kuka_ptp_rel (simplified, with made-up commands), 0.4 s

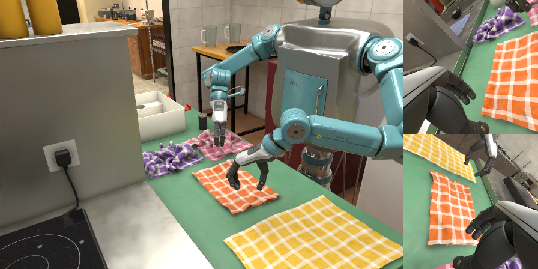R joints 54 38 -58 120 51 -71 18, 441 -79 96, 0 0 -100, 65 76 0, 44, tips 15 17 124, 21 77 125, 4 77 125. L joints 56 46 -50 99 66 -64 -4, 536 196 96, 0 0 -100, -71 70 0, 45, tips 15 -17 125, 21 -76 125, 4 -76 125. Torso joints 307. Base. Camera 1001 750 601, -45 -78 -44, -86 51 -3

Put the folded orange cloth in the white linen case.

R: PTP_REL {A1 2.05, A2 -4.55, A3 -2.39, A4 -4.59, A5 3.19, A6 1.39, A7 -7.56}
R: GRIP(47.8)
R: SET_thumb({thumb_x -0.2, thumb_y -1.3, thumb_z 0.1})
R: SET_index({index_x 0.0, index_y 1.9, index_z 0.0})
R: SET_middle({middle_x 0.0, middle_y 1.9, middle_z 0.0})
L: PTP_REL {A1 2.29, A2 -4.63, A3 -1.51, A4 -5.62, A5 4.96, A6 -0.74, A7 -11.22}
L: GRIP(48.5)
L: SET_thumb({thumb_x 0.1, thumb_y 2.1, thumb_z 0.0})
L: SET_index({index_x 0.0, index_y -1.5, index_z 0.6})
L: SET_middle({middle_x 0.0, middle_y -2.8, middle_z -0.3})
